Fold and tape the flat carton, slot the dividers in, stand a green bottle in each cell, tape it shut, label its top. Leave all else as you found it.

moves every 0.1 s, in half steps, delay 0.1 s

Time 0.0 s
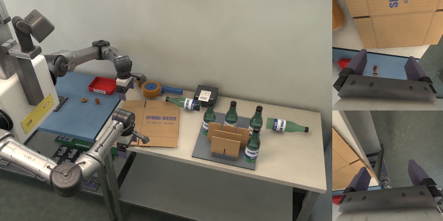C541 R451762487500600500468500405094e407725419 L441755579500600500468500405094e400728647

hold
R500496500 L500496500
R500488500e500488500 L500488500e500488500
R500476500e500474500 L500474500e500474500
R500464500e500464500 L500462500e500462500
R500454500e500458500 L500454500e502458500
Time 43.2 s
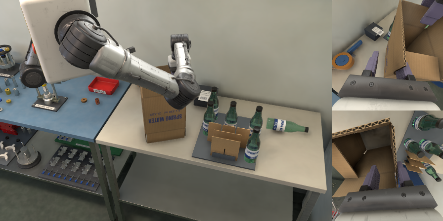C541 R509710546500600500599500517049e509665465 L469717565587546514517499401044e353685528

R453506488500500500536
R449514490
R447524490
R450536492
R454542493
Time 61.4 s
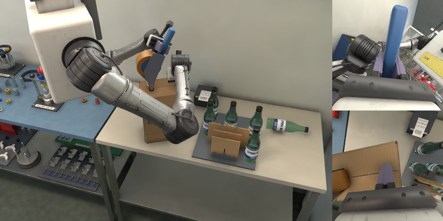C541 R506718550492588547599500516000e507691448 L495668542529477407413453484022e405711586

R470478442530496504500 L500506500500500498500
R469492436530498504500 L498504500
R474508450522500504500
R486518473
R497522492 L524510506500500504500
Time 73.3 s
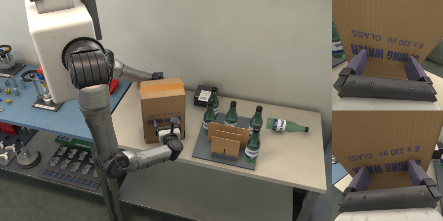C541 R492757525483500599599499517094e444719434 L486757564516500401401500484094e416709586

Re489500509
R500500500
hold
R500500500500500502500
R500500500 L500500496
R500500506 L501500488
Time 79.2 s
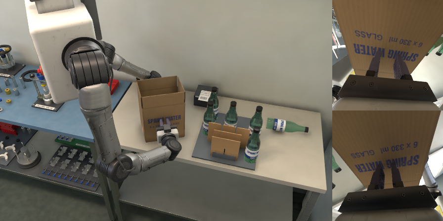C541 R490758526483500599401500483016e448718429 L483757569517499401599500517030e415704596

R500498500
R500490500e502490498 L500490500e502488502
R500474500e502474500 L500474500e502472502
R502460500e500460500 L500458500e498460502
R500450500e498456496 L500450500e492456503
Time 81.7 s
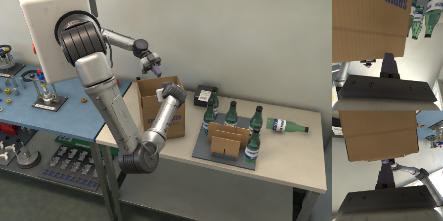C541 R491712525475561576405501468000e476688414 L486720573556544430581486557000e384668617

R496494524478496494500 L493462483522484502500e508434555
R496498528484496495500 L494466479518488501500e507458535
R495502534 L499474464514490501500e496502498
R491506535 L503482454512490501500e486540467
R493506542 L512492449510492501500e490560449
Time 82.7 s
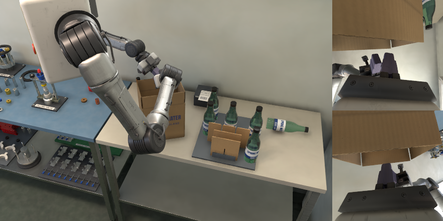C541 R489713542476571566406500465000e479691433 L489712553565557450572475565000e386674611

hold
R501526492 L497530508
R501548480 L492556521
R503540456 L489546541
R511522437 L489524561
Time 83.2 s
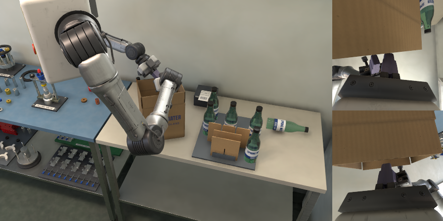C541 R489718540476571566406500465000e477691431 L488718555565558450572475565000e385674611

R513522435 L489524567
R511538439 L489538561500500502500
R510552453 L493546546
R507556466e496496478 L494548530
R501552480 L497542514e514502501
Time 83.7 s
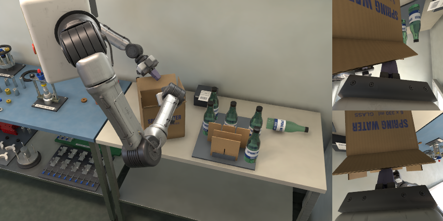C541 R492727525476570567406501465000e475689417 L485727571565557450572475565000e387664620

R499540490 L498530504e510504499
R498486504 L496480498
R499432514 L495432486
R503418540 L497418460
R505430567 L495430431
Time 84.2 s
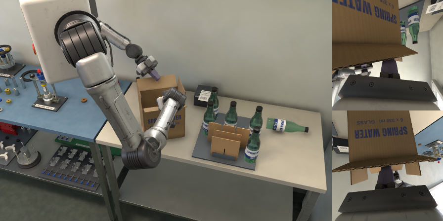C541 R492726524476570567406500465000e476689416 L485725571565557450572475565000e387662623

R512448579 L488448423
R520462580 L480466424
R529480572 L471482430
R537494567e531488568 L463494435
R541500563e531484566 L460500439
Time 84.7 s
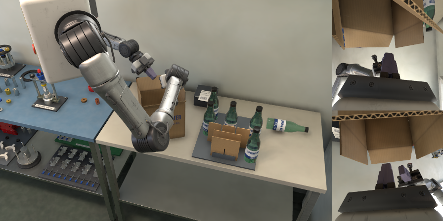C541 R496713544475571566406500465000e483689436 L480712551565558450572475565000e379671613

R538500559e523484562 L464500443e458534443
R521500536 L477500464e469524456
R507500511 Le487508483
hold
hold
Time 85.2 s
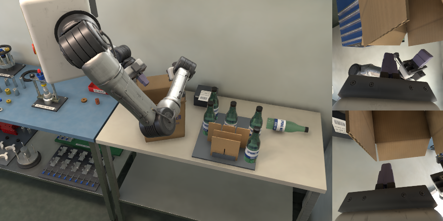C541 R503713556475571566406500465000e488686448 L473712540565558450572475565000e371678602

R508530501 L492530499
R520554501 L482556499
R538542505 L458544493
R557518510 L439522489
R557516510 L436522491
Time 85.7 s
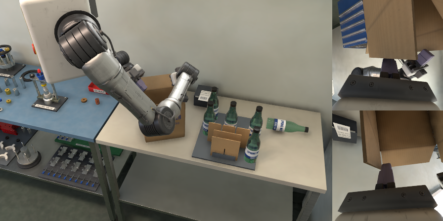C541 R508721556475571566406500465000e488686451 L469720539565557450572475565000e368677601

R548526508 L442532492
R538534505 L456536493
R530542502 L468538494
R520546501 L480542497e498500500
R510540499 L488536497e504502502
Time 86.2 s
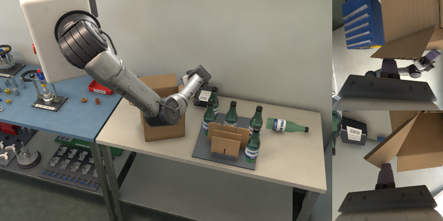C541 R520728559475570567406500465000e491682458 L455727537565557450572475565000e358674598

R502498498 L494494500e496496502
R498452498 L498450500e484488505
R500424500 L500424500e481484507
R500422500 L500422500e483484507
R498450500 L500452500
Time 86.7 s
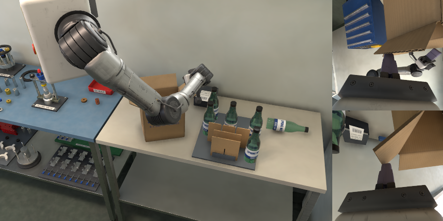C541 R522723559475571567406500465000e493681457 L454722537565558450572475565000e356672599

R498484500 L500484500
hold
hold
R495502456492492495530 L493502514502502498500
R489506407485484489500e514502419 L482502525504504496500
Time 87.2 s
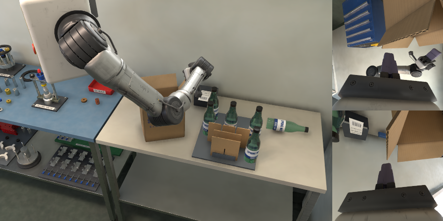C541 R521716558475571566407501464000e495681453 L454715537565558450572475564000e354670601

R488508387481482485500e515498403 L476504528504504496500
R486508389481482485500e511494407 L478504530504504496500
R486506391481482487500 L478504530506504496500
R488506389481482487500 L478502528506504496500
R488506387481480487500 L478502528504504496500
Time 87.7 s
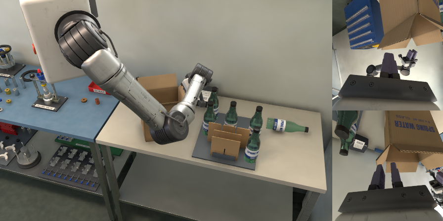C541 R519718528477584549414506449027e498679428 L447716545565558450574469560000e352660609

R488506389481480487500 L478504530504504496500
R488506389481482487500 L478504530504504496500
R488508389481482487500 L478504530504504496500
R488506389481480485500 L478504530504506494500
R488506389481480485500e494460417 L478504528506506494500
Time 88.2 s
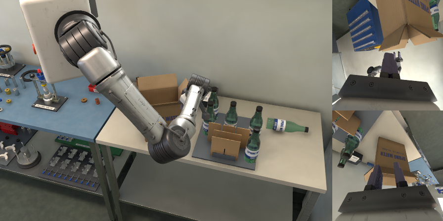C541 R516719501482593531424507436030e497674409 L442717553565558450575465556000e351652615

R490506389481482487500e494456419 L478504528506504496500
R492504391481482487500e490454423 L478504528504504496500
R490504393483482487500 L478502530504504496500
R490504391483482487500 L478502530504504496500
R490504389481482487500 L478504528504504496500
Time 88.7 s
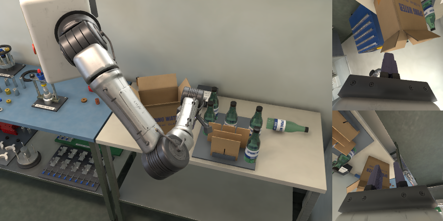C541 R514720470492599512437505422030e495662387 L435718561565557450576459551000e352642621

R491502399483484487500 L480504529504504496500
R494502439489490491500 L487502517504502498500
R497502480
R500500500
hold
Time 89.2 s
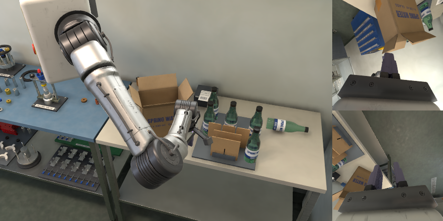C541 R512721450500600500447500415030e490652375 L431718566565558450576456547000e352637624

L500500500
hold
B501499503
B505496512
B510492524
B515487537
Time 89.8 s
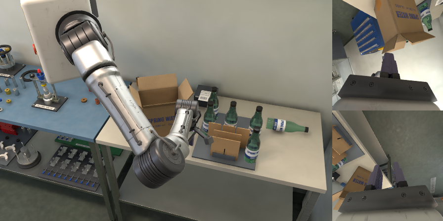C541 R513721451500600500448500414030e493652376 L431718566565558451575456549000e351637623

B519483548
B523479557
B525475565
B526471571
B525468574
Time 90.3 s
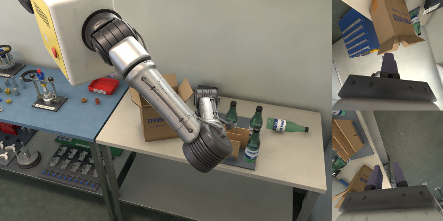C541 R533721467500600500465500406030e528652389 L430718565573558464565456562000e341637605

B524466575
B522466574
B519466571
B515468565
B512472557
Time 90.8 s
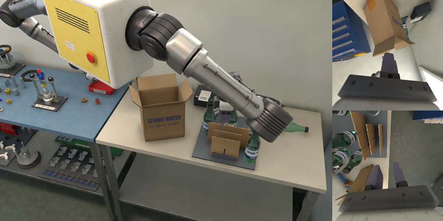C541 R557721494500600500495500400030e578652420 L429718555581558488543456579000e331637563

B509476548
B505481538
B503487526
B502494513
hold
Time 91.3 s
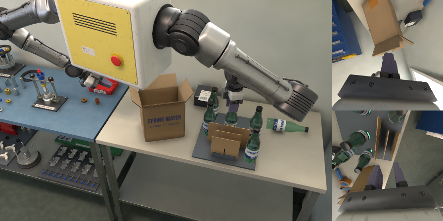C541 R565721506500600500510500401030e594652434 L429719548582558501531456584000e331637544

hold
hold
hold
hold
R500554502500518500488
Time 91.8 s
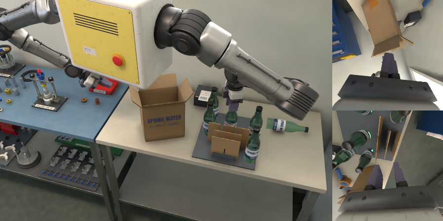C541 R564721506500600500510500401030e594652434 L429718548582558501531456584000e331637544

R500608504500538500500
R498628504500546500500
R502622504500544500500
R502606502500532500500
R500586502500520500500e469538518
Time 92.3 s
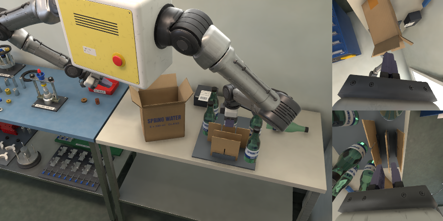C541 R565752507500600499475499403018e582668437 L429718548582558501531456584000e331637544

R500566502502510498500e479526516
R502548502502504498482
R500528498
hold
hold
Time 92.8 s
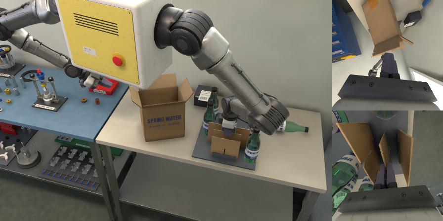C541 R564763507500600500470500405002e578673440 L429718548582558501531456584000e331637544

hold
hold
R500468500
R500432500
R504406500
R502396502
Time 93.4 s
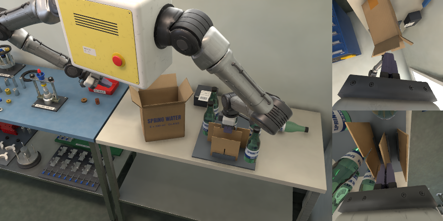C541 R564756507500600500470500405002e581670438 L429718548582558501531456584000e331637544

R500388502
R502392500498494500500e537450491
R508422505498470500500
R515456511500444502500
R517480513500426502500
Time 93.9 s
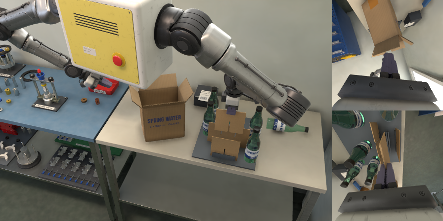C541 R566728508500600500486500401002e591656435 L429718548582558501531456584000e331637544

R521492516500418500500
R521496516500414500500
R521496516500414500500
R523496516500416500500
R521496516500414500500
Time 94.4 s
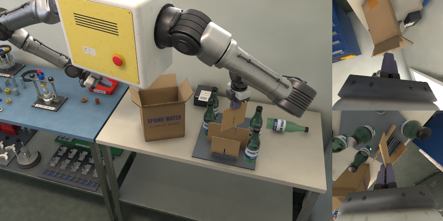C541 R571726512500600500553500415002e594653439 L429718548582558501531456584000e331637544

R521496514500414500500e515480519
R519496513500420500500
R513496509500450500500
hold
hold
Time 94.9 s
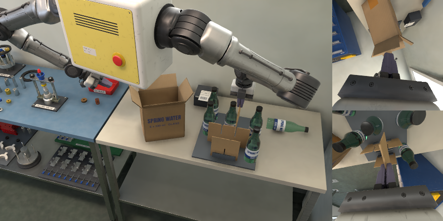C541 R576725516500600500595500470002e597648443 L429718548582558501531456584000e331637544

hold
R498540500
R498578500
R496586502
R500574502
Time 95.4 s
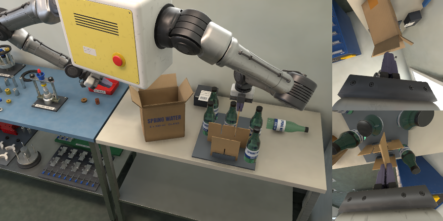C541 R575736516499600499595500470002e594655445 L429718548582558501531456584000e331637544

R500560500
R500546498
R500536500
R502532500
R500532500
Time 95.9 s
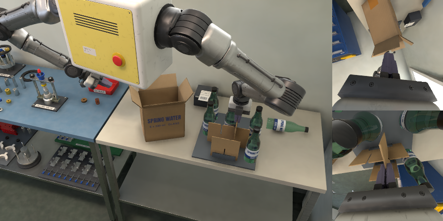C541 R575749516500600499595500470002e591660448 L429718548582558501531456584000e331637544

R500530500
R498518500
R500506500
hold
hold
